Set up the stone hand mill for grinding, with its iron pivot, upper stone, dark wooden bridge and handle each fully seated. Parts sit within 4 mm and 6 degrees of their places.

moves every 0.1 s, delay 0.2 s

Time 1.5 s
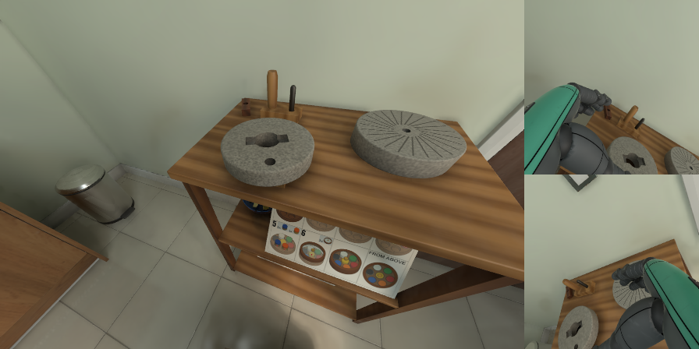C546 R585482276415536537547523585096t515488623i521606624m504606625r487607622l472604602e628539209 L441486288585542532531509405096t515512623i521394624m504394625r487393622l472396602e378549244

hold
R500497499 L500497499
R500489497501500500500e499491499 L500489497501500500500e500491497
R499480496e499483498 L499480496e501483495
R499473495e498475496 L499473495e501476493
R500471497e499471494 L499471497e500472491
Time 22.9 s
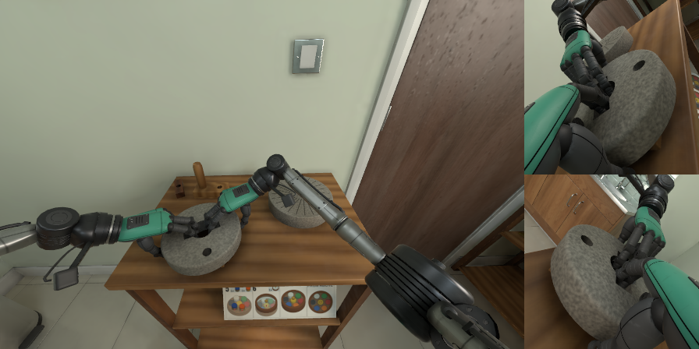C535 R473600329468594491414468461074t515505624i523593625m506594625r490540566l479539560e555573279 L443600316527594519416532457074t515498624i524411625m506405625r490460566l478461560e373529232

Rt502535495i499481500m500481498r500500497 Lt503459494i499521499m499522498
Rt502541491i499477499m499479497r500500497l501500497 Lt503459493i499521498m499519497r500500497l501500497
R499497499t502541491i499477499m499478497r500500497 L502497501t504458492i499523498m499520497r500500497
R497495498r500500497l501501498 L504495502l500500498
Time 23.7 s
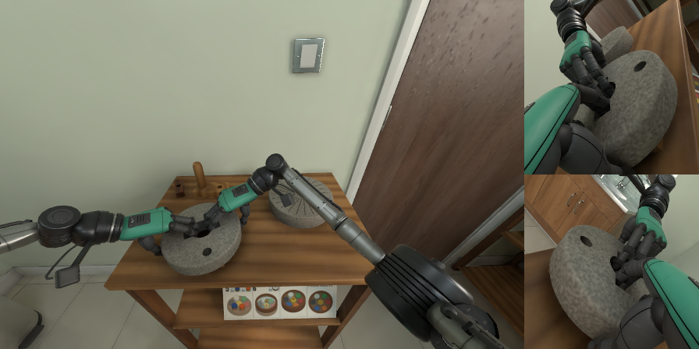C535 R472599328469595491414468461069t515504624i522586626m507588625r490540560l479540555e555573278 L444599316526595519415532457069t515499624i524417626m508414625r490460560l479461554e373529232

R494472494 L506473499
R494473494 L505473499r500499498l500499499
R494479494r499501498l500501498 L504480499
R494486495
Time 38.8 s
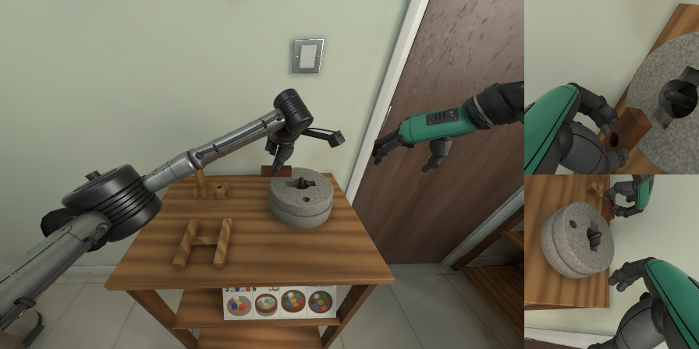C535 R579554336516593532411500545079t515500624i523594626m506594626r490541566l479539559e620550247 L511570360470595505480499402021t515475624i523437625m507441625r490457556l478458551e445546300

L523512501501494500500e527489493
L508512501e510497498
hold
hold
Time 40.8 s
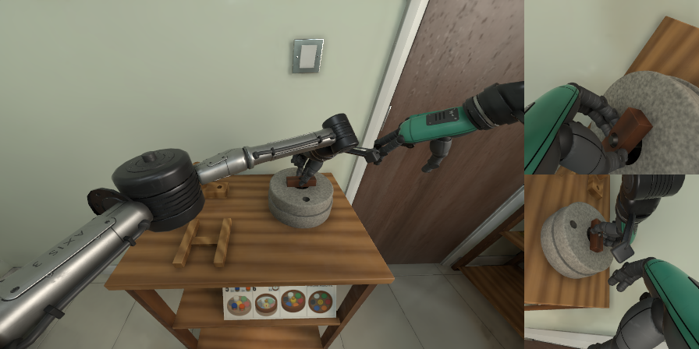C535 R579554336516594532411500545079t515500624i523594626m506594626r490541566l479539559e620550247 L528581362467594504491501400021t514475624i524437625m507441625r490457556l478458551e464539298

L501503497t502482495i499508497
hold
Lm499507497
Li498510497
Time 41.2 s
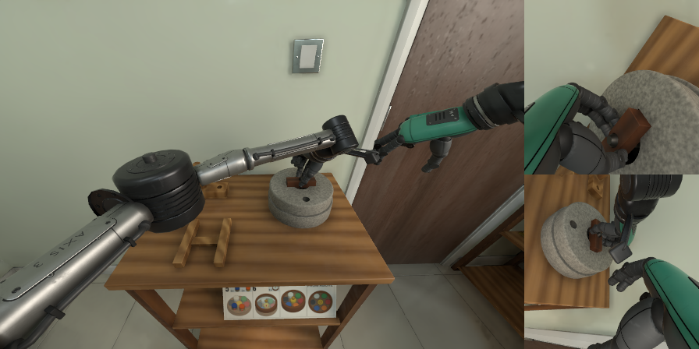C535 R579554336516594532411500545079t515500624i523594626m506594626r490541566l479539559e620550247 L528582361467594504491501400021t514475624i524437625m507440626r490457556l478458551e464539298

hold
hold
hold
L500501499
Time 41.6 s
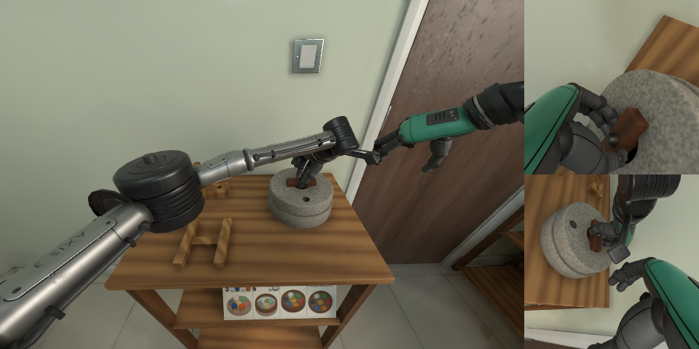C535 R579554336516593532411500545079t515500624i523594626m506594626r490541566l479539559e620550247 L528582361467594504491501400021t514475624i523437625m506440626r490457556l478458551e464539298

L500503499
L500504500
L500504500
hold
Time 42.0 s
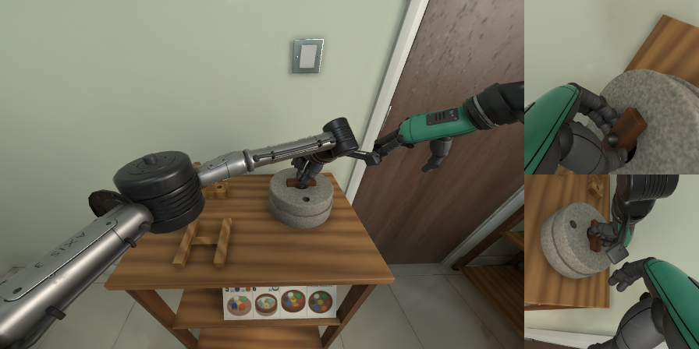C535 R579554336516593532411500545079t515500624i523594626m506594626r490541566l479539559e620550247 L528583361467594504491501400021t514474624i523437625m506440626r490457556l478458551e464540298

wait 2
Lt501491498i500505499m500503499
L500501499t500499500i500499500m500500501
Lt500501500m500499500
L500499500t500501500i500498500m500498500
L500488500t500502500i500497500m500498499
L499475500t500503500i500496500m500497500e500484500
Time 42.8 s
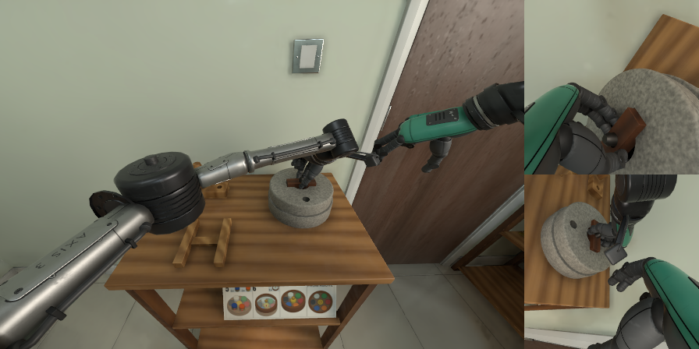C535 R579554336516594532411500545079t515500624i523594626m506594626r490541566l479539559e620550247 L528583361467594504491502400023t514476624i523436625m506439626r490457556l478458551e464540298

L495462501500501500500t501508500i500490500m500488500r500500503l500501503e495477501
L486459502500503500500t501512500i500486500m500483500r500501504
L470471505500506501500t501515500i500484500m500480500r500502507l501502506
L454485508500509501500t500513500i500486500m500485500
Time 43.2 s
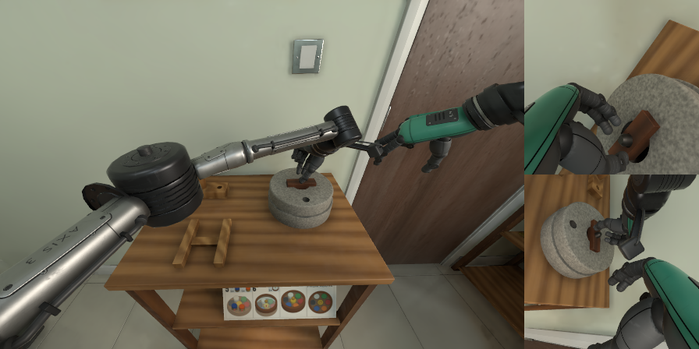C535 R579554337516593532411500545079t515500624i523594626m506594626r490541566l479539559e620550247 L527575361467594504491501400033t514480624i523431625m506434626r490458557l478459551e463535298

L445495509500510501500t500506500r500500503l500500503
L444497509500510501500t500501500r500500502l500500502e441501500
L446498509500510501500r500500502e444500495
L447498509500510501500
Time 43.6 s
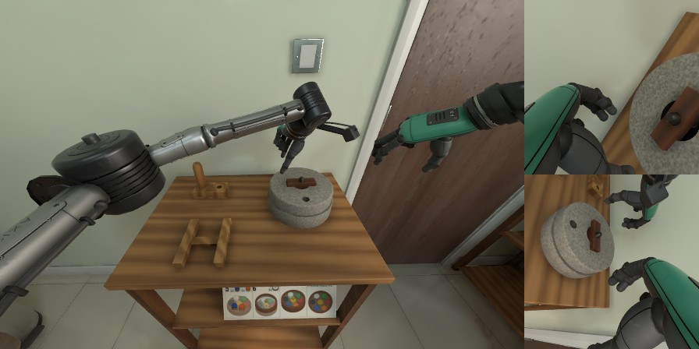C535 R579554336516594532411500545079t515500624i523594626m506594626r490541566l479539559e620550246 L511566364467594508480501402068t515496624i523412625m506413626r490459563l478460557e445533300

L447498509500511501500r500500501l501500501
L446498509500511501500
L445498509500510501500
L445498509500510501500e457501479
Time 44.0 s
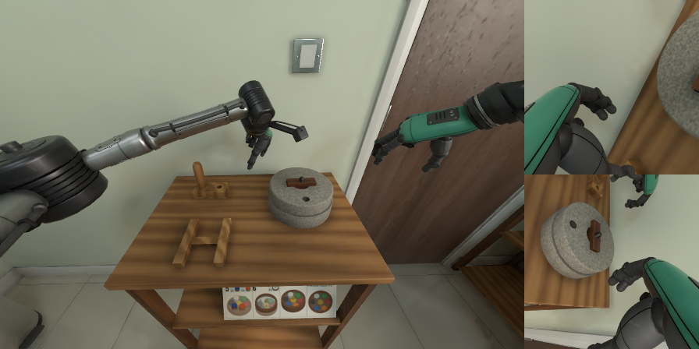C535 R579554336516594532411500545079t515500624i523594626m506594626r490541566l479539559e620550247 L489566367467593514465501406068t515495624i523411625m506412625r490459565l478461559e423534297

L446498509500510501500
L446497509500511501500
L446498509500511501500
L447498509501510501500
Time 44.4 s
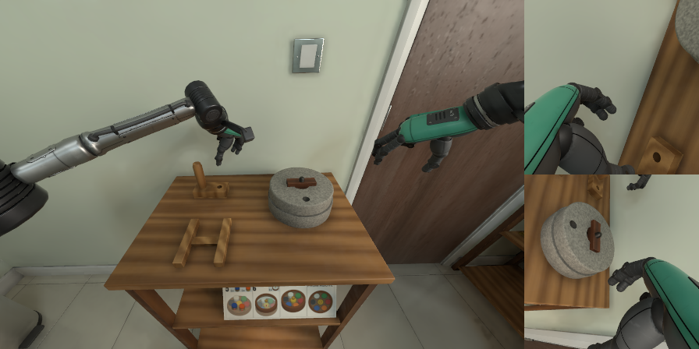C535 R579554336516594532411500545079t515500624i523594626m506594626r490541566l479539559e620550247 L467565371468593519452501412068t515495624i523411625m506412625r490459566l479461559e406535288

L455498508501508501500
L465499506500506501500
L481498504500504500500
hold
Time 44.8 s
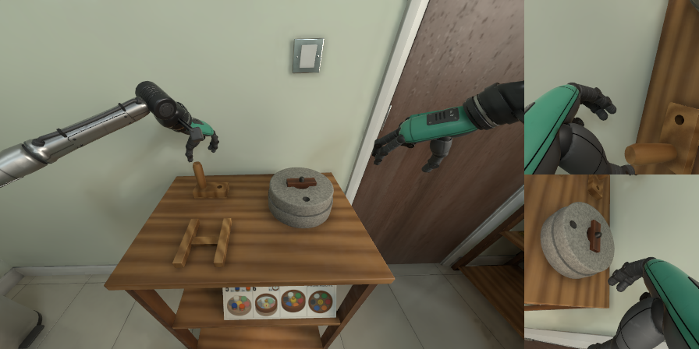C535 R579554336516594532411500545079t515500624i523594626m506594626r490541566l479539559e620550247 L446565374469592523440500420068t515495624i523411625m506412625r490459566l479461559e395537280

hold
hold
hold
L499506500t500497500i500502500m500503500e499498499
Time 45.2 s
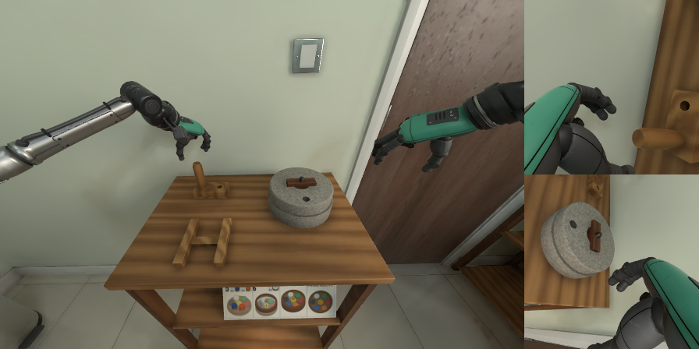C535 R579554336516594532411500545079t515500624i523594626m506594626r490541566l479539559e620550247 L441564375470592524437500422068t515495624i523411625m506412625r490459566l479461559e393537278

L499513501t500495500i500505500m500505500
L499521501t500495500m500505500
L499525501t500495500i500505500m500505500
L499525500t500495500i500505500m500505500
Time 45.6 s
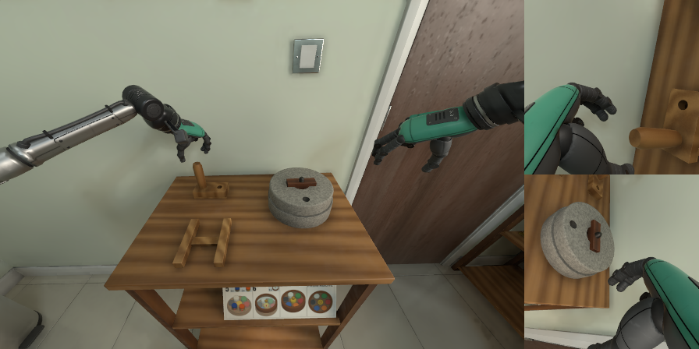C535 R579554336516593532411500545079t515500624i523594626m506594626r490541566l479539559e620550247 L441567376470592524437500422063t515492624i523414625m506415626r490459566l479461559e393537278

L500521500t500496500i500505500m500505500
L500517499t500496500i500505500m500505500
L500513499t500496500i500505500m500506500
Lt500496500i500505500m500505500
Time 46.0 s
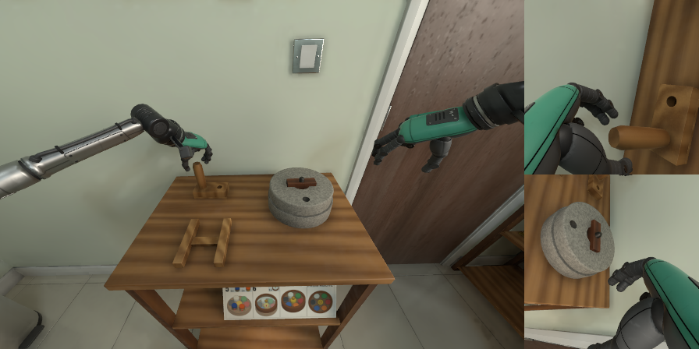C535 R579554336516594532411500545079t515500624i523594626m506594626r490541566l479539559e620550247 L441577376470592524437500422051t515487624i523420625m506421626r490459566l479461559e392540277

L500502500t500496500i500505500m500506500
Lt500496500i500505500m500506500
Lt500496500i500505500m500506500
Lt500496500i500505500m500506500
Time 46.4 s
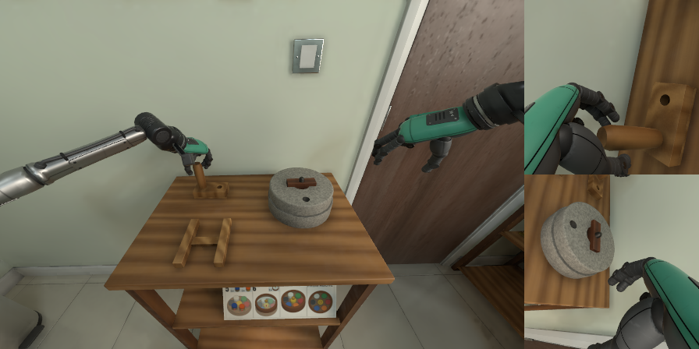C535 R579554336516593532411500545079t515500624i523594626m506594626r490541566l479539559e620550247 L441580376470592524437500422040t515482624i523427625m506428626r490459566l479461559e392541277

Lt500496500i501505500m500506500
Lt500495500i501505500m500506500
Lt500498500i500505500m500503500
Li500501500m500502499
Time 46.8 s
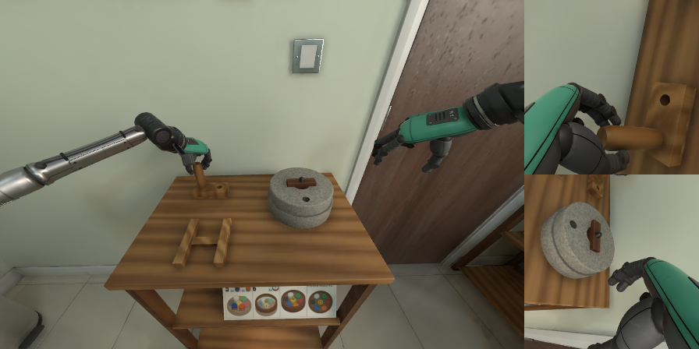C535 R579554336516593532411500545079t515500624i523594626m506594626r490541566l479539559e620550247 L441580376470592524437500422028t515477624i524433626m506436626r490459566l479461559e392541277

Lt500490498i499504499m500505498l500500499
Lt501481495i499507497m500508496r500500497l500500497
Lt502476493i498510496m499511495
L500499500t502478494r500500497l501500497
